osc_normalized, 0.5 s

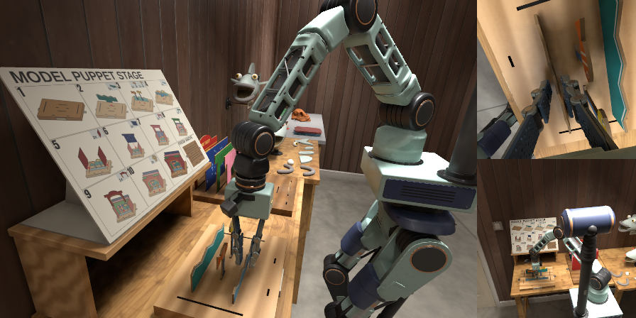R 404 380 39, 1 0 -100, 100 0 1, 20. Base. Camera 302 857 448, 25 -91 -33, -96 -27 3

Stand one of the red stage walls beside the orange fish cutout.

[-0.009, -0.292, 0.476, 0.000, 0.000, 0.000, 0.71, 0.000, 0.000, 0.000]
